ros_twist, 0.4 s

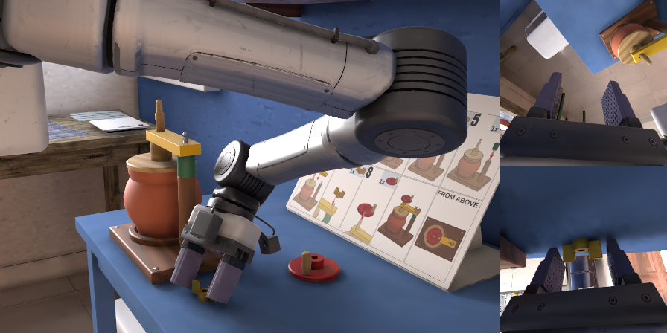R 273 -112 24, -54 -21 -82, 37 -93 0, 58. L 435 225 406, 0 0 -100, -71 -71 0, 56. Camera -7 -741 373, 48 84 -25, 87 -49 0

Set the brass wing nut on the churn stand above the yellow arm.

right_twist: {linear: {x: 0.000, y: 0.000, z: -0.001}, angular: {x: 0.01, y: -0.01, z: 0.01}}
right_gripper: {position: 0.031}
left_twist: {linear: {x: 0.000, y: 0.000, z: 0.000}, angular: {x: 0.00, y: 0.00, z: 0.00}}
left_gripper: {position: 0.056}
